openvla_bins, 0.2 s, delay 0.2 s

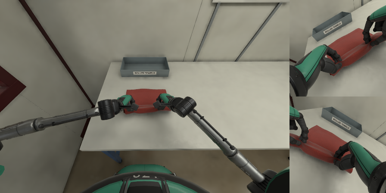R 81 60 592, -24 56 79, -8 -83 56, 4, tips 16 38 123, 23 56 124, 6 58 124, -10 43 56, -22 42 51. L -69 67 586, 26 55 79, -8 83 -55, 1, tips 17 -39 123, 23 -55 125, 6 -55 124, -10 -43 56, -22 -42 51. Base. Head 0 46. Camera 1340, 0 -64 -77

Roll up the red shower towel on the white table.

128 122 132 108 128 130 0 128 128 128 128 127 128 128 128 128 128 128 128 128 128 128 128 121 132 108 127 127 0 128 128 128 128 128 128 128 128 128 128 128 128 128 128 128 128 128 128 128 128
